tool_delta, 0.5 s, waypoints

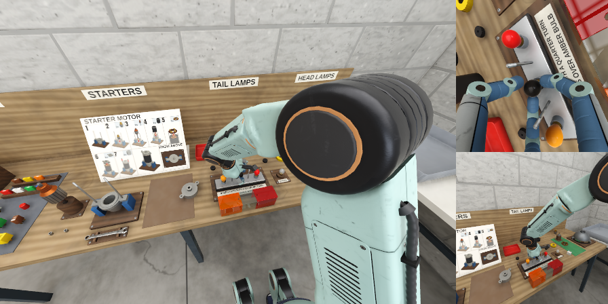R 54 541 422, 36 88 32, -65 48 -59, 27, tips 0 -22 146, 20 10 146, -17 11 145. Base. Camera 615, 0 69 72, 100 0 0

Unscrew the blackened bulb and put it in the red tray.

R499500500500517531505t500499500i502502500m497500501 B500500500
